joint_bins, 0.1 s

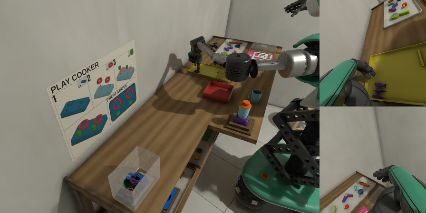R joints 7 59 54 143 67 -90 85, 430 -342 306, 60 48 -64, 69 -72 10, 96, tips 15 -12 123, 21 106 124, 4 106 125, -13 107 122, -28 104 102. L joints 94 54 -84 79 103 -53 -24, 638 233 43, -2 -6 -100, -72 69 -3, 60, tips 15 -9 124, 23 -84 125, 6 -84 125, -10 -40 66, -21 -39 60. Torso joints 167. Base. Camera -141 1201 650, 61 -52 -60, -65 -76 0

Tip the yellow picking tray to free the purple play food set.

128 128 128 128 128 128 128 255 128 128 128 128 128 128 128 128 128 128 128 128 128 128 128 132 131 123 138 112 129 159 159 128 128 128 128 128 128 128 128 128 128 128 128 128 128 128 128 128 128 128
